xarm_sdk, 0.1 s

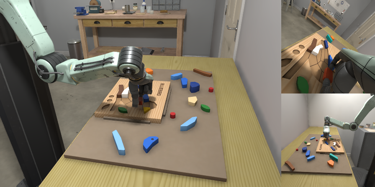R 457 313 56, -2 3 -100, -55 84 4, 19, tips 23 30 129, 23 82 131, 8 54 76, -13 51 67. Base. Camera 1062 -184 509, -68 57 -47, 66 75 -4
arm.set_servo_cartesian([457.3, 313.0, 56.3, 177.7, 0.2, -146.8])
arm.set_gripper_position(139)
arm.move_thumb(23.0, 29.7, 128.6)
arm.move_index(22.8, 81.6, 130.6)
arm.move_middle(8.2, 53.8, 76.1)
arm.move_ring(-13.5, 51.3, 67.3)
base.move(0.0, 0.0, 0.0)

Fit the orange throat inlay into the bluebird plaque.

arm.set_servo_cartesian([457.4, 313.0, 53.2, 177.7, 0.2, -146.6])
arm.set_gripper_position(25)
arm.move_thumb(22.2, 34.7, 127.4)
arm.move_index(23.8, 74.8, 128.4)
arm.move_middle(8.2, 53.8, 76.0)
arm.move_ring(-13.5, 50.9, 67.5)
base.move(0.1, 0.0, 0.0)
